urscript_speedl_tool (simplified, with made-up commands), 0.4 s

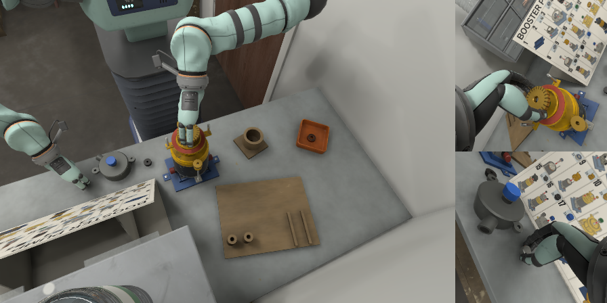R -370 748 264, 1 100 0, 73 0 -69, 14, tips 12 25 105, 20 52 106, 5 51 106. L -51 532 320, 0 100 0, -1 0 100, 48, tips 13 -8 105, 20 -68 106, 5 -68 105. Base. Camera 760, 7 89 45, 100 -8 0

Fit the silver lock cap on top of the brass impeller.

right: speedl(in_tool([0.000, 0.000, 0.000, 0.00, 0.00, 0.00]), a=5)
right: rq_move(255)
right: set_thumb([0.005, 0.033, -0.010])
right: set_index([-0.002, -0.014, -0.007])
right: set_middle([-0.004, -0.015, -0.005])
left: speedl(in_tool([0.000, -0.002, 0.017, 0.00, 0.00, 0.00]), a=5)
left: rq_move(151)
left: set_thumb([0.000, 0.000, 0.000])
left: set_index([0.000, 0.000, 0.000])
left: set_middle([0.000, 0.000, 0.000])
set_base([0.000, 0.000, 0.000])
